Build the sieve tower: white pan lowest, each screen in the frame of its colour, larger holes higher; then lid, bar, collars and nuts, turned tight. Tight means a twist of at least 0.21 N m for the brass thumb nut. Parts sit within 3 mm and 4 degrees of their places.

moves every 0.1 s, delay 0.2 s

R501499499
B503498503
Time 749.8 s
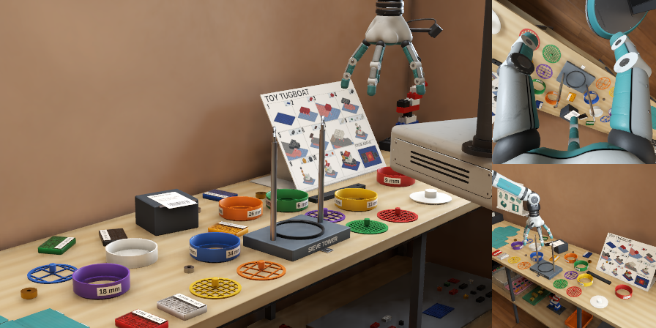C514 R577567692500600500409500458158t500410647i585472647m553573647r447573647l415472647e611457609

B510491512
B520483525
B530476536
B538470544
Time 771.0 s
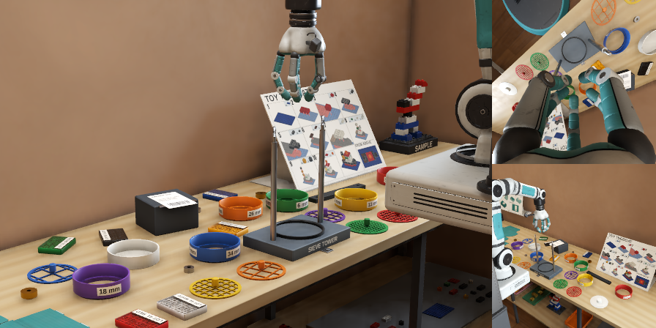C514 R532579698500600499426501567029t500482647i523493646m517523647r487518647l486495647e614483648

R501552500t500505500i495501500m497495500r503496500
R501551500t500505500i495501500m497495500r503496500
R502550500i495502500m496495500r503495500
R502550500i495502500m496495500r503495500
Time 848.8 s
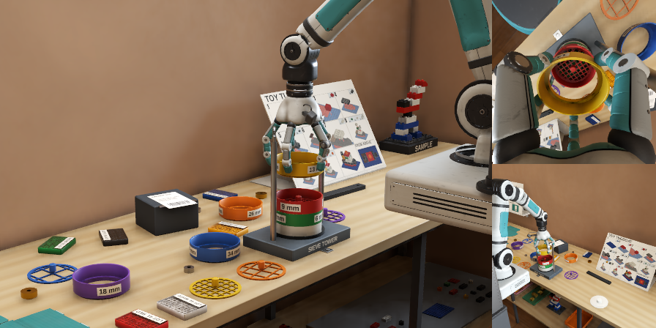C514 R530612698500600500426500567106t500438647i558481647m535549647r464549647l441481647e598486658

R501525501
R501520500
R502513500
R502510500
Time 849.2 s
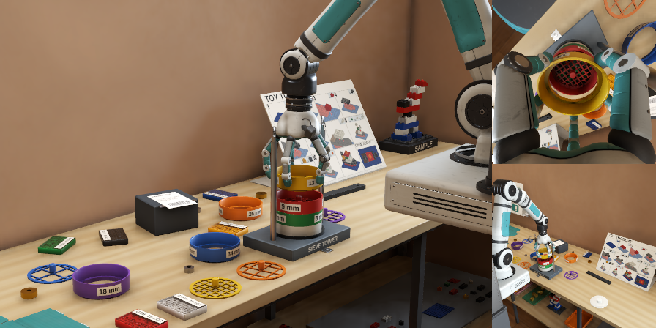C514 R530622699500600500426500567106t500438647i558481647m535549647r464549647l441481647e592489661

R502508500
R501504500
hold
R502500500
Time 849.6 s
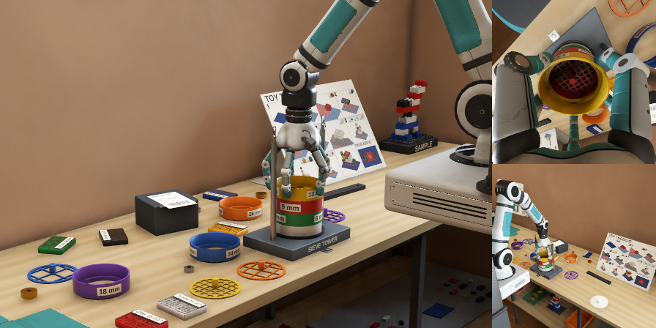C514 R530627699500600500426500567106t500438647i558481647m535549647r464549647l441481647e590490663

Ri484504499r507486499
Rt500509499i488503499m494490499r505490499l513504499
Rt500503500i496501500m498497500r502497500l504501500
Rt500499500i501500500m500501500r500501500l499500500
hold
Rt500499500m501500500r500501500
Rt500499500i501500500m501500500r499501500l499500500
Rt500497500i503499500m502502500r498502500l497499500
Rt500494500i507498500m505507500r496505500l493498500
Rt500496500i506498500m504506500l495498500
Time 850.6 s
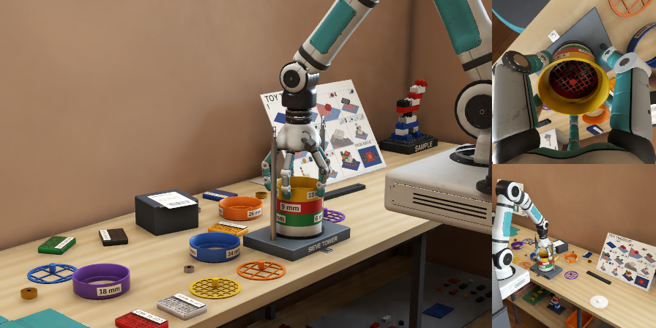C514 R530627699500600500426500567111t500435646i561480647m537551646r462551647l438480646e590490663

Rm503504500r498504500l497499500
Ri501500500
hold
R501498500
R501494500
R502489500
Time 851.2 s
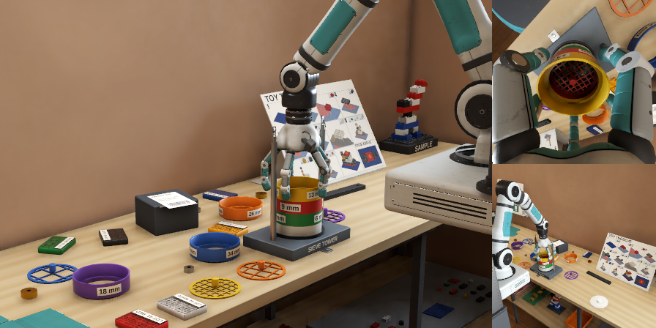C514 R530627699500600500426500567122t500431647i566478647m541556647r459556647l434478647e590490663

R502482500
R501478500
R501479500
R501484500
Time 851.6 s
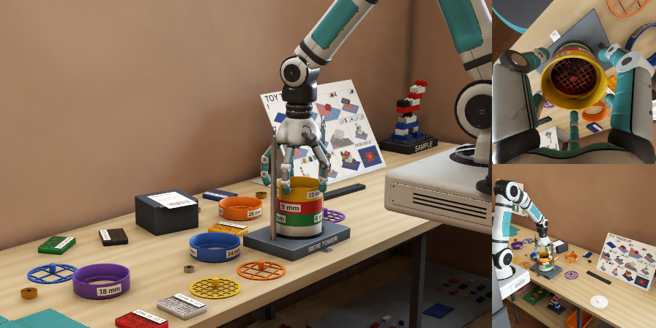C514 R530621699500600500426500567122t500431647i566479647m541556647r459556647l434478647e594488660

R501491500
hold
hold
hold
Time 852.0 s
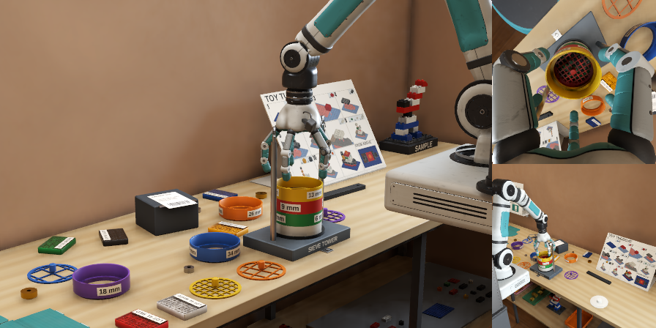C514 R530616698500600500426500567122t500431647i566479647m541556647r459556647l434478647e597487659

hold
R502489500t500504500i497501500m498497500r502498500l503501500
R502476501t500508500i493502500m496494500r504495500l507502500
R502463500t500511500i490503500m494492500r506492500l510503500
R501453500499500500500t500509500i489503500m494491500r506491500l511504500
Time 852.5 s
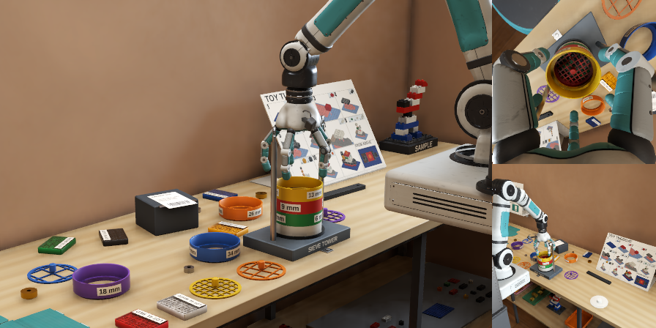C514 R530612699500600500426500567119t500433647i565479647m540555647r460555647l435479647e599486657

R501448500t500506500i489504500m493491500r507491500l511504500
R501446500t500504500i489504500m493490500r507490500l511504500
R499446496t500504500i489504500m493490500r507490500l511504500
R494451490t500506500i489504500m493490500r507490500l511504500
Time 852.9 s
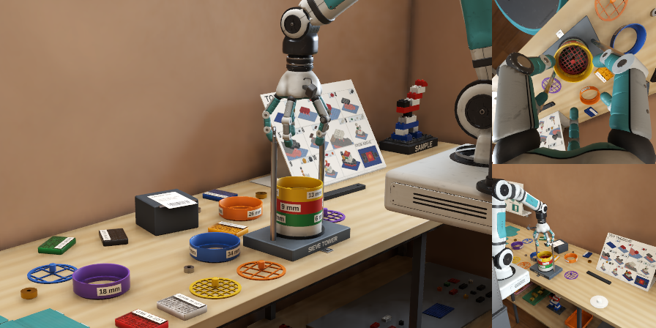C514 R530592699500600500426500567095t500443647i552483647m532545647r468545647l448483647e609483651

R485466477t500509500i489504500m493490500r507490500l511504500
R477483464t500510500i489503500m493491500r507491500l511503500
R473500458t500511500i495501500m497496500r503495500l505501500
R473514458t500511500i495501500m497496500r503496500l505501500
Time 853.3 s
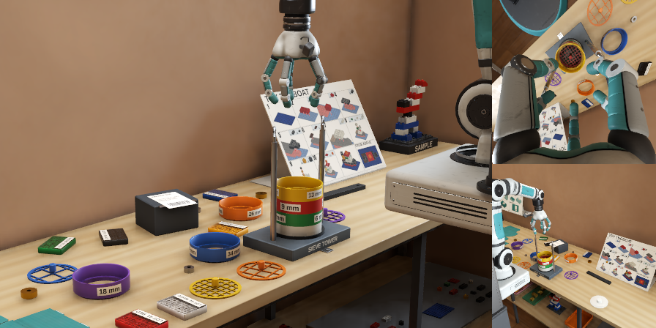C514 R525574691500600500426500567071t500451647i539488647m524533647r476533647l460488647e613483648

R474522460t500502500i496501499m497496499r503496499l504501499
R475526461t500504498i490504497m494491497r506491497l511503497
R476529462t500502500i499500500m500499500r500499500l501500500
R477531463t500503500i499500500m499499500r501499500l501500500
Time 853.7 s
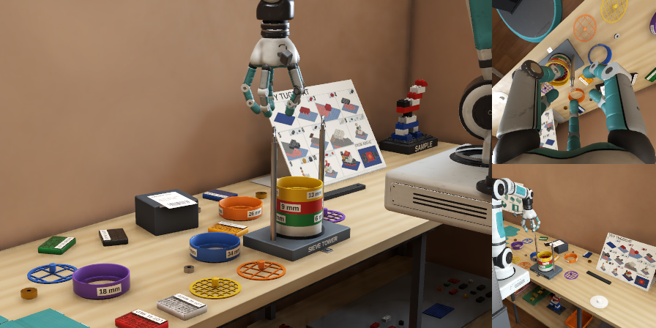C514 R514579674501600500426500567056t500462647i534489647m521529647r479529647l466489646e607483648

R477532464t500506499i495502498m497496498r503496498l504502498
R478533465t500501501i503499501m502503501r498503501l497499501
R478533465t500500501
R477532465
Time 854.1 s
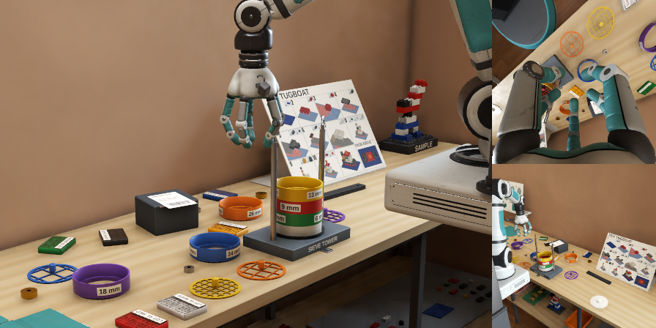C514 R502594655501600500426500567045t500466646i528491645m517523645r483523645l472491645e591487647

R478532465
R479533466l499500500
R481538470
R485543476
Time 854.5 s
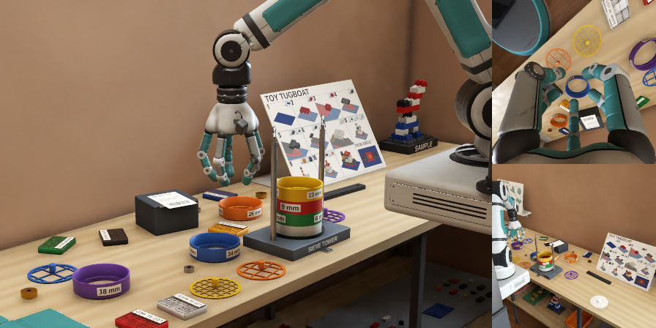C514 R491609639501600500426500567054t500465647i533489647m521528647r480528647l467489647e576494642

R491545485
R496544493
R500535498
R501523499
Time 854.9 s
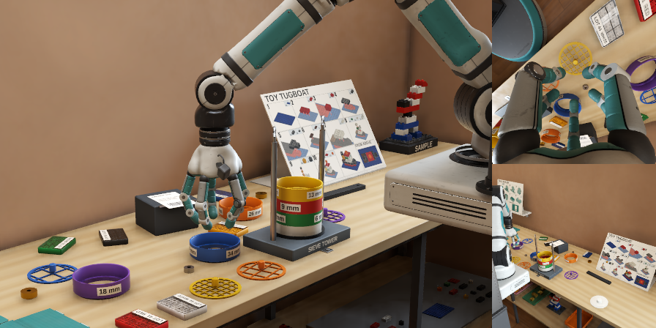C514 R485629630501600500426501567054t500465647i533489647m521528647r479528647l467489646e563504638

R502511500
hold
hold
hold
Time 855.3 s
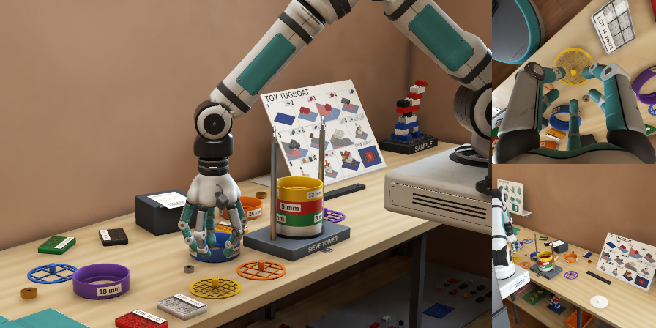C514 R485638630500600500426500567054t500465647i533489647m521528647r479528647l467489646e560507638

R501499500
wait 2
R501508500t500504500i497501500m498497500r502497500l503501500
R501517500t500506500i495502500m497496500r503495500l504501500
R501522501t500506500m497496500r503495500l504501500
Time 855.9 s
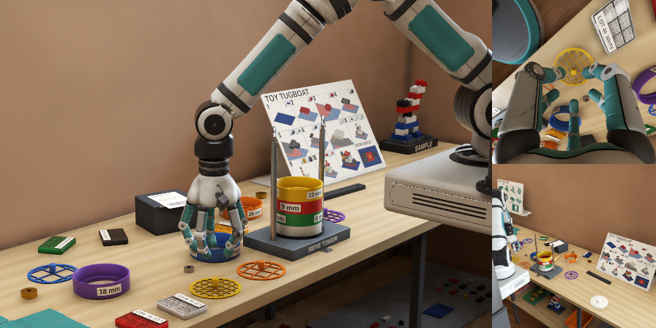C514 R485638630500600500426500567054t500465647i533489647m521528647r479528647l467489646e560506638

R501524501t500506500i495502500m497496500r504495500l504502500
R501523500t500506500i495502500m497496500r504495500l504502500
R502520500t500506500i495502500m497496500r504495500l504502500
R502515500t500506500i495502500m497496500r504495500l505501500
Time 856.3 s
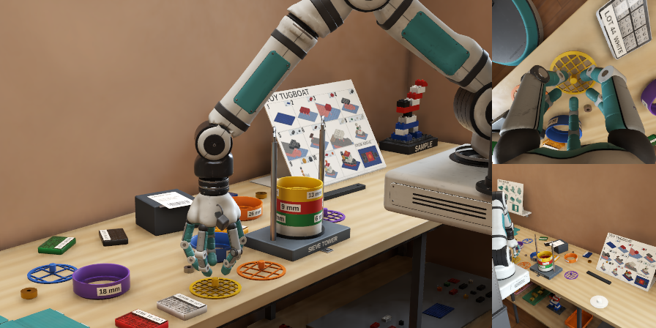C514 R485650630500600500426500567039t500473647i527491647m517523647r484522647l472491647e554513637

R501509500t500506500i495501500m497496500r504495500l505501500
R501504500t500506500i495501500m497496500r504495500l505501500
Rt500506500i494501500m497495500r504495500l505502500
Rt500506500i494502500m497495500r504495500l505502500
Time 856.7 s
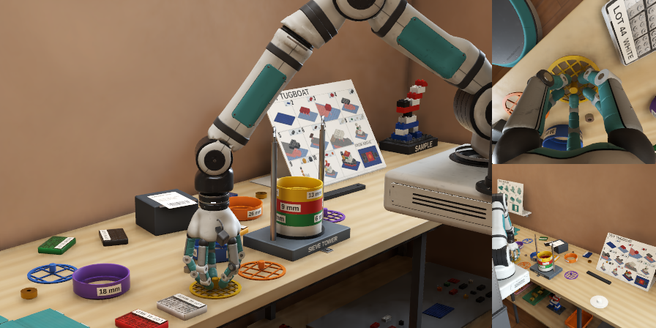C514 R485656630500600500426500567025t500481647i521493647m514518647r488516647l477492647e552516637

R502499500t500506500i494502500m496495500r504495499l505502500
Rt500506500i494502500m496495500r504494499l505502500
R501499500t500502499i494502499m496495499r501498499l505502500
Ri494502499m496495499l505502500
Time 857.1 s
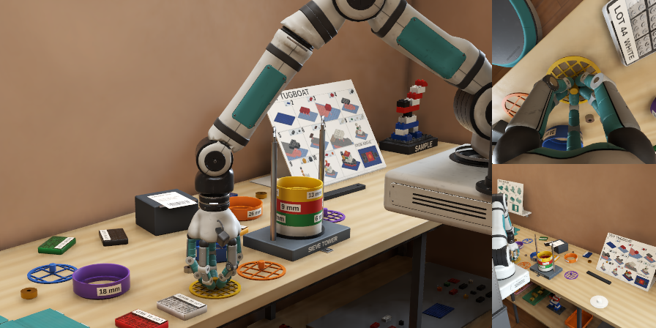C514 R485656630500600500426500567013t500487648i515495647m510513647r492512648l483495647e552516637

Rm499499500l506501500
Rt500502499i498501499m499498499r502497499l502500499
Rt500507497i493503496m496494496r506493496l506502496
Rt500510495i488504492m492489492r509488492l511504492
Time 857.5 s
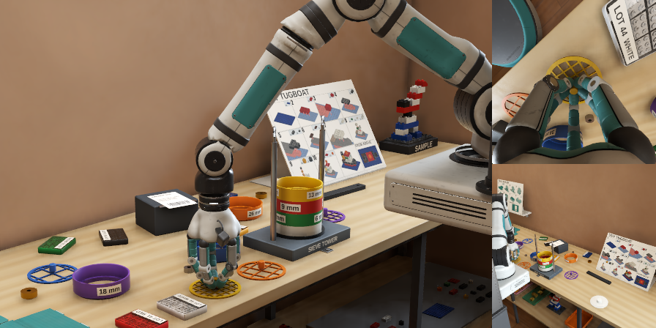C514 R485656630500600500426500567012t500487647i512496648m508511648r491512648l487496648e552516637

R501495500m493490493r508489493l510504494
R501488500
R502478500i490503494r508490493l509503495
R502469501
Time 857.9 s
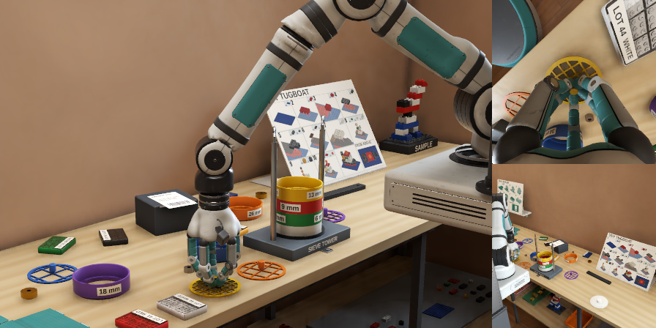C514 R485653630500600500426500567009t500488647i511496646m507510647r492511647l487496646e553514637

R504459505
R507452509
R511451515
R514453520t500509495i488504493m493489493r509489492l510504494
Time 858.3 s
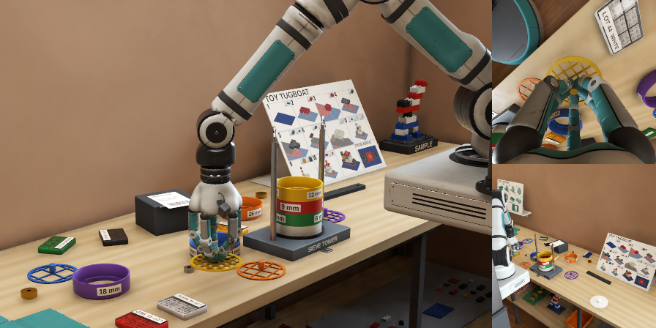C514 R486637632500600500426500567009t500488647i511496647m507510647r492511647l487496646e562505639

R517456523t500510494i487504492m492488492r510487491l512504493
R518457526t500512494i485505491m491487491r511486490l513505492
R519458526
R519458526
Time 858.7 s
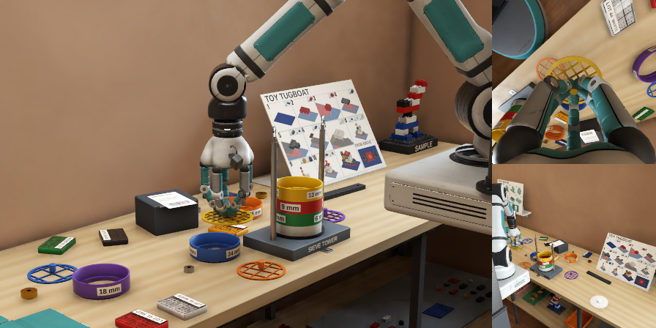C514 R493617642500600499426500567009t500488647i511496646m507510647r492511647l488496646e576494644

R519458527l513504492
R518458527
R519459527
R520460527
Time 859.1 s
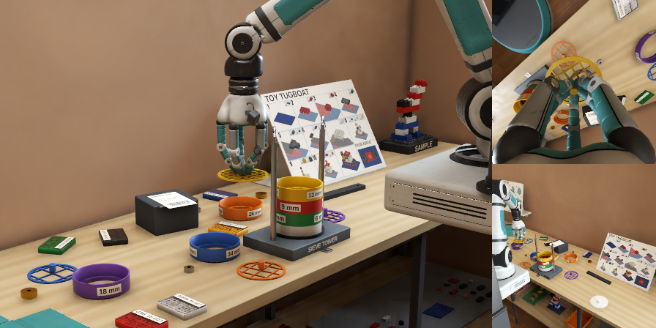C514 R501598654499600499426500567009t500489647i511496646m507510647r492511647l488496646e591487647

R521461529
R521463531
R523467533
R525471536
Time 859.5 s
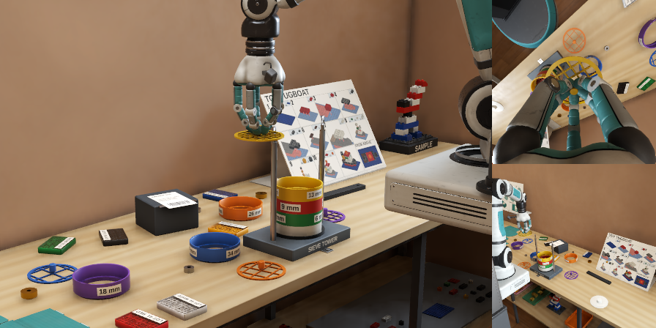C514 R508583665500600499426500567009t500489647i511496646m507510647r492511647l488496646e601485648

R527479539
R529487541501501500500
R529497542
R528507540
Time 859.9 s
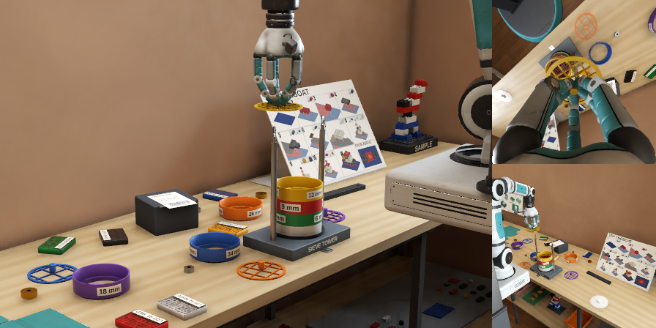C514 R521572684499600499426500568008t500489647i511496646m507510647r492511647l488496646e613483648

R521525530
R513540519
R506548509
R503550503
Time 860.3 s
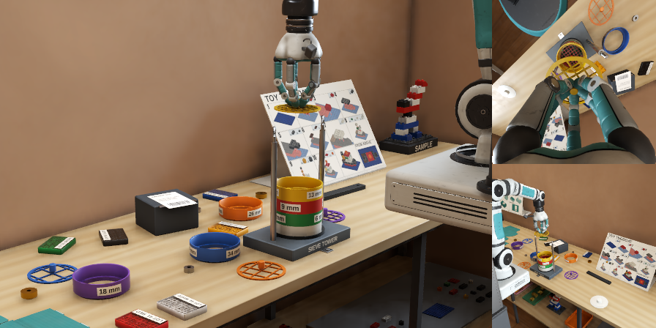C514 R530582698500600500427500568008t500489647i511496646m507510647r492511647l488496646e612483650

R502549500
R501544499500500500500t500511493m492486491r511486489l512505493
R501533499
R501522500
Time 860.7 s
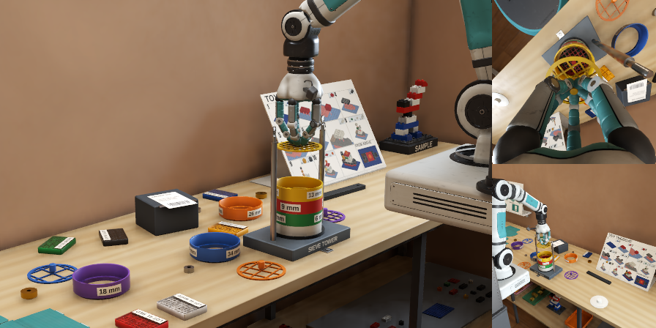C514 R530601698500600500427500568008t500489647i511496646m507510647r492511647l488496646e605484654

R502510500
R502502500t500508496i490504494m494491494r508490493l507503496
hold
hold
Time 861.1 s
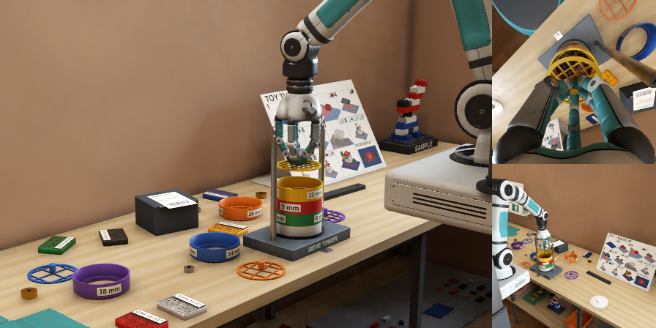C514 R530610698500600500427500568009t500488647i511496647m507510647r493511647l488497646e600486657

Rt500509495
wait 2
R502508500
R502518501
R501521501
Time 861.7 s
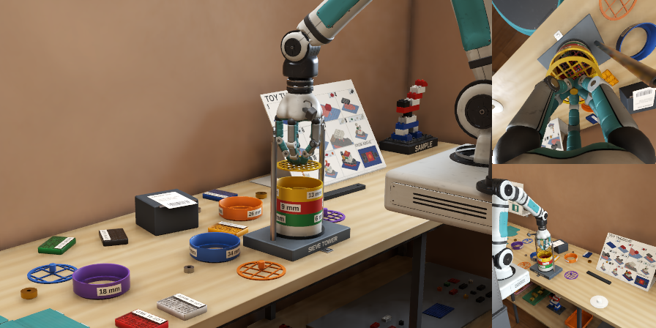C514 R530611698500600500427500568009t500488647i511496647m507510647r493511647l487496646e599486657

R501520500
R501518500
R502516500
R502515500
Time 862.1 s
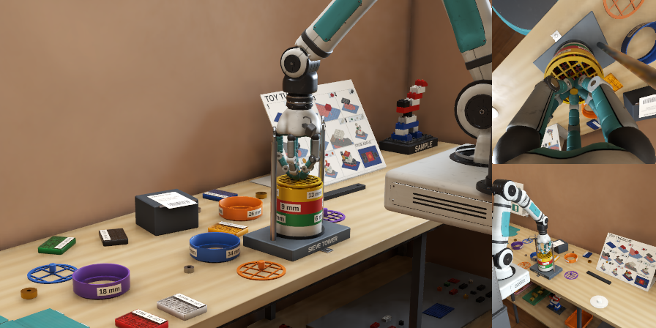C514 R530621698500600500427500568009t500488647i511496647m507510647r493511647l487496646e594488661

R502513500
R501507500
hold
Ri489503493m494490493r509489492l508503495
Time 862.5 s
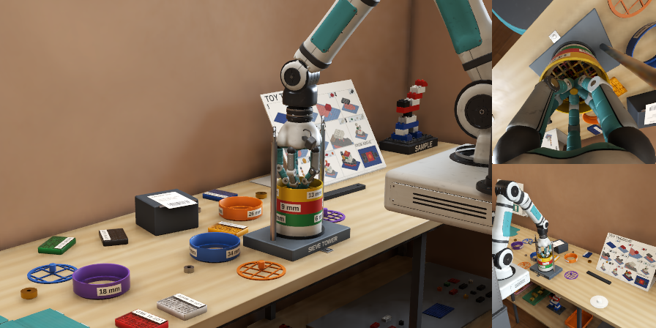C514 R530626699500600500427500568009t500488647i511496647m507510647r493511647l487496646e590490663

R502500500r508489492
Rt500507497i492502496m495493496r506492495l506502497
R502499500t500502499i497501499m498498499r502497498l502501499
R501498500t500499500i501500500m500501500r500501500l499500500
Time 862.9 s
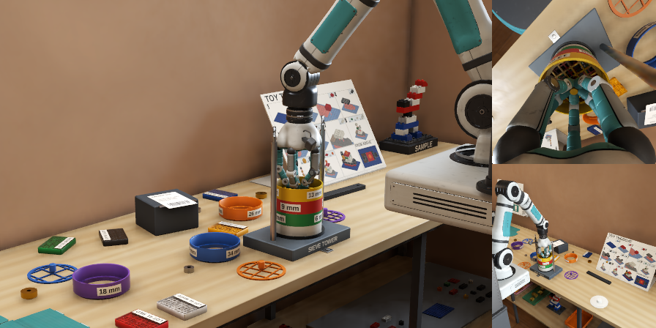C514 R530626698500600500427500568009t500488647i511496647m508510647r492511647l487496646e590490663

hold
R501498500t500499500i501500500m501500500r500501500l499500500
R502493500m501501500
R502487500t500497500i503499500m502502500r498502500l497499500
R501476500t500493499i506498499m504505499r496504499l494498499
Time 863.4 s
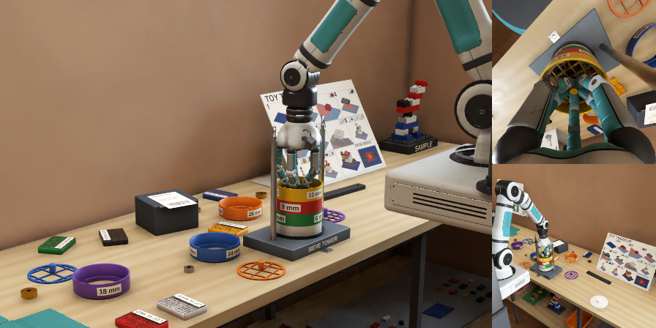C514 R530625698500600500427500568013t500486647i513495647m509512647r491513648l486496647e591489662

R501466500t500491499i509497499m505507499r495507499l491497500
R502457500t500490499i511497500m506509500r494508499l489496500
R501451500t500489500i512497501m507510501r493509500l488496501
R501449501t500489500i512496500m507510500r493509500l488496500
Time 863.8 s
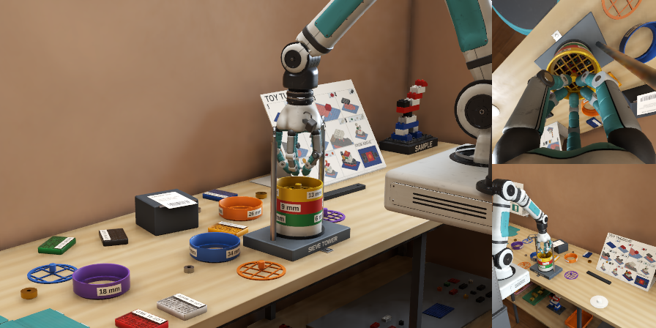C514 R530614698500600500427500568026t500479646i519493646m512517646r488517646l479494646e597487659

R501450500t500489500i511496500m507510500r493510500l488496500
R501451500t500489500i511496500m507510500r493510500l489496500
R501454500t500489500i511496500m507510500r493510500l489496500
R502464501t500489500i512496500m507510500r493510500l489496500
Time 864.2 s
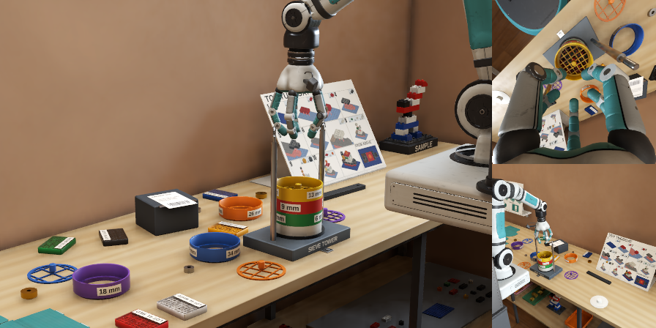C514 R530589698500600500427500568057t500463646i534489646m522530646r479529646l464489646e610483651

R501476501t500489500i512496500m507510500r493510500l488496500
R501487501t500489500i512497500m507510500r493510500l488496500
R501496500t500489500i511497500m507509500r493510500l488496500
Rt500488500i511497500m507509500r493510500l489496500
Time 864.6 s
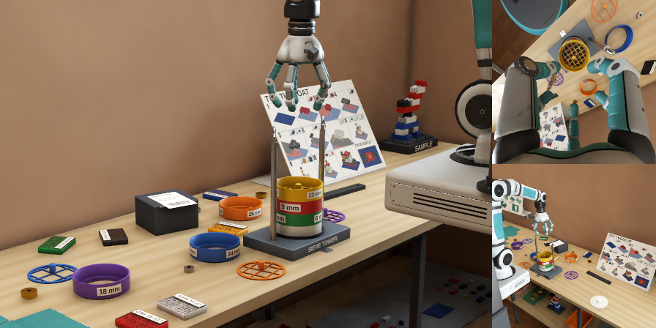C514 R530577698500600500427500568085t500449646i548484647m530541647r471541646l451484646e613483649

Rt500488500i511496500m507509500r493509500l489496500
Rt500489500i511496500m507510500r493509500l489496500
Rt500489500i511496500m507510500r493509500l489496500
Rt500489500i511496500m507510500r493510500l489497500
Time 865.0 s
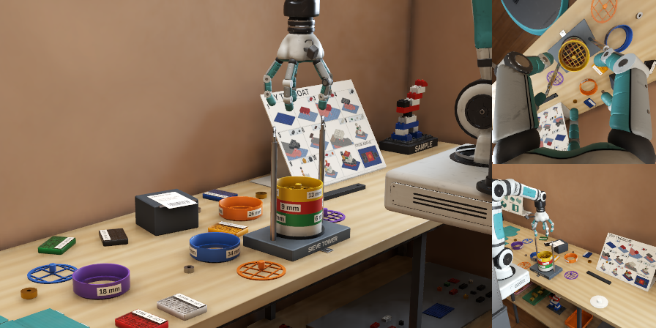C514 R530577698500600500427500568113t500435647i561480647m538552647r462552647l437479647e613483649

Rt500491500i509497500l492498500
Rt500495500r497505500l496499500 B500504500
B500512500
Rr499501500 B500522500
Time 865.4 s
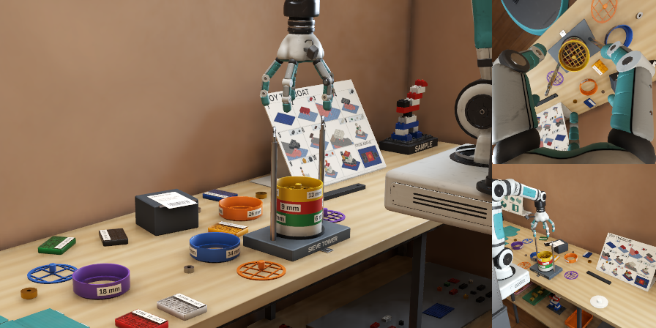C514 R530577698500600500427500568136t500423647i572476647m545561647r456561647l427476647e613483648

B500532500
B501541500
B501548501
B500553501
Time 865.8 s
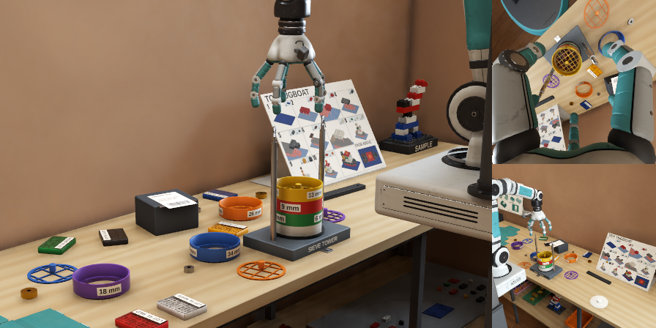C514 R521577688500600500427500568137t500423647i573476647m545562647r455562647l427476647e604483639

B500557500
B501560500
B501560501
B500559501
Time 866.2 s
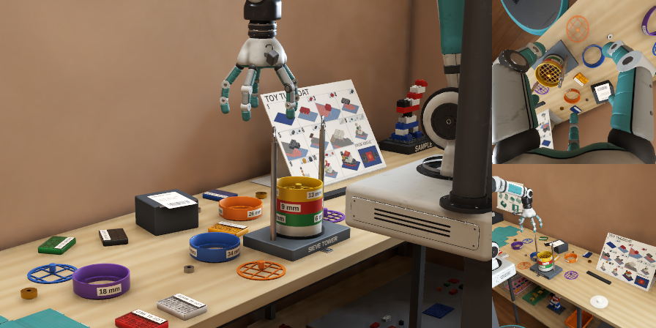C514 R504577669500600500427500568137t500423647i573476647m545562647r455562647l427476647e587483620

B500556500
B501552500
B501546500
B500538500
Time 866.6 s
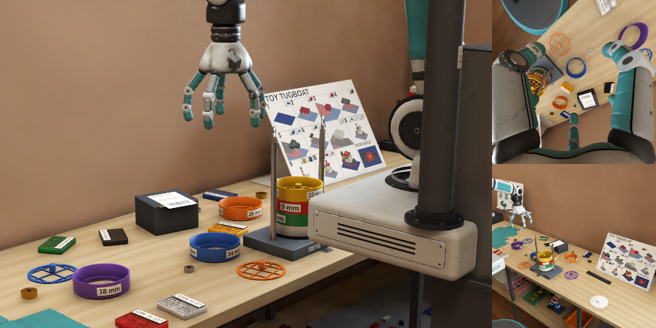C514 R488577652500600500426500568137t500423647i573476647m545562647r455562647l427476647e574483605

B500530500
B500521501
B500511500
hold
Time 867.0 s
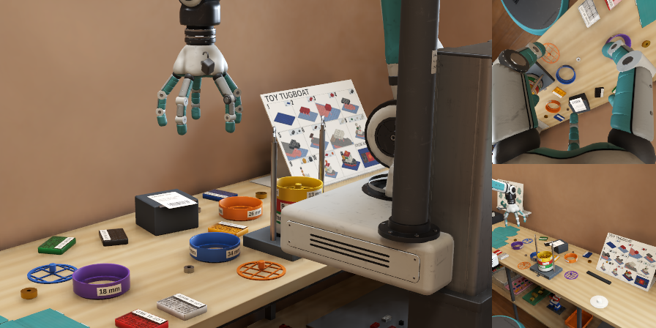C514 R477577640500600500426500568137t500423647i573476647m545562647r455562647l427476647e560483591

hold
hold
hold
hold
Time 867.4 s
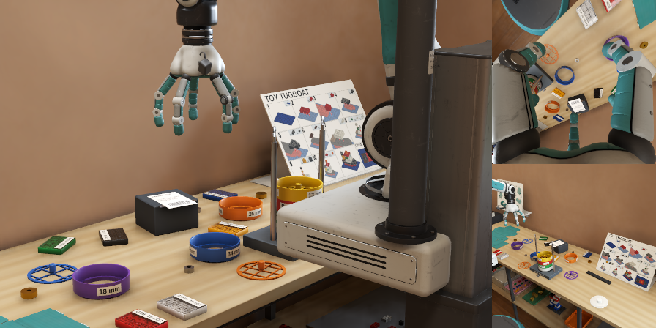C514 R477577640500600500427500568137t500423647i573476647m545562647r455562647l427476647e560483590

R501499500
hold
hold
R494506499
R484514497
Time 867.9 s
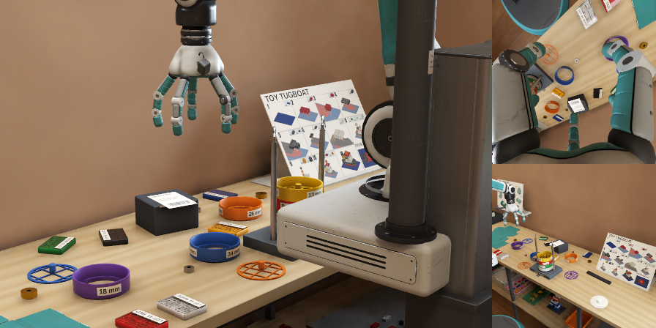C514 R477577640500600500426500568137t500423647i573476647m545562647r455562647l427476647e560483590

R474522495
R466528493
R462532493
R461533493
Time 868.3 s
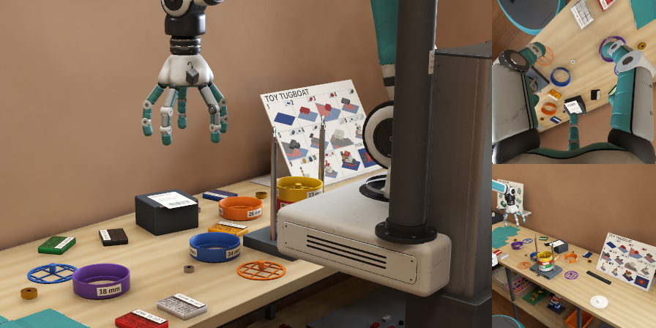C514 R470583638500600500426500568137t500423647i573476647m545562647r455562647l427476647e553484594

R461533492
R461533492
R461534493
R462535493
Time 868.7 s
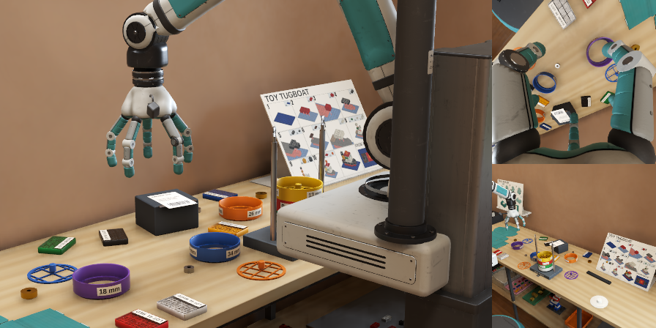C514 R452598635501600500426501568137t500423647i573476647m545562647r455562647l427476647e535489600

R467538494
R474542494
R484545497
R493544499
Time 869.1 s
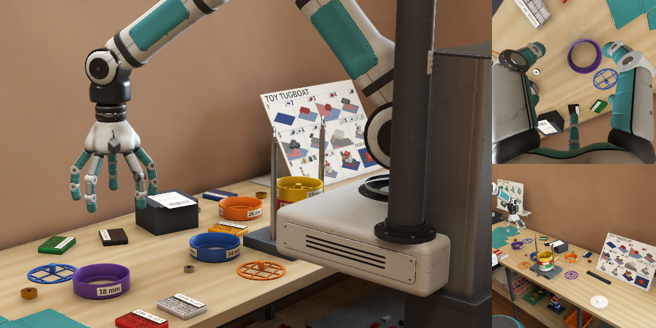C514 R433617631501600500427501568137t500423647i573476647m545562647r455562647l427476647e514503604

R499534500
R501522500
R502511500
hold
